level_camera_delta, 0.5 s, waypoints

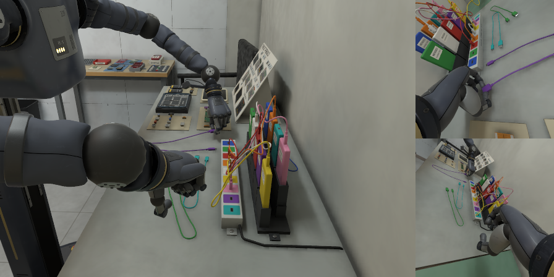R -53 341 454, 8 97 21, 48 -23 85, 14, tips 17 27 107, 17 68 108, 6 44 74, -10 40 66, -22 39 60. L 31 504 1089, 0 100 0, -31 0 95, 4, tips 18 -34 106, 18 -60 108, 6 -45 63, -10 -42 57, -22 -41 51. Base. Camera 1265, 0 44 90, 100 -1 0

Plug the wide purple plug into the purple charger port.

R495486599494506480501t500500500i500500500m500499500r500500500l500500500 L492417457477495517496t501483490i503517490m500500500r500499499l500500500 B500500500
